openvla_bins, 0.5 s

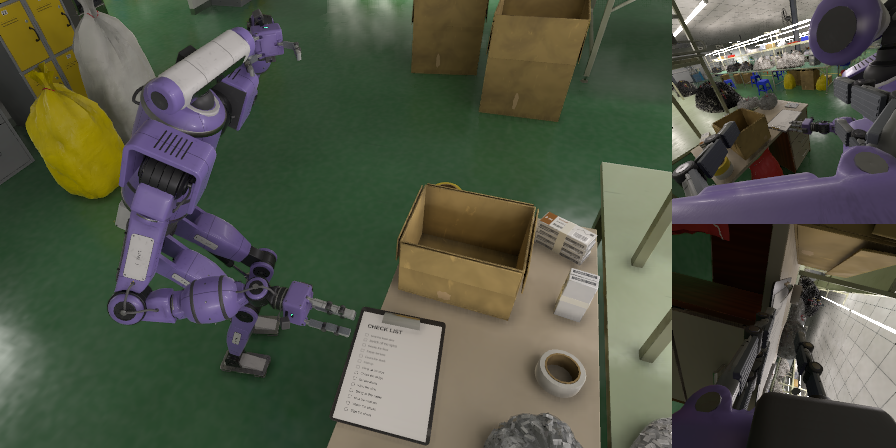R 26 247 1164, 95 25 -16, 6 -69 -73, 35. L -175 -469 1269, 27 70 -66, -96 21 -17, 128. Camera 1017, -7 -72 -69

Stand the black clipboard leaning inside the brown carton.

133 136 157 119 146 111 71 128 128 128 128 128 128 255
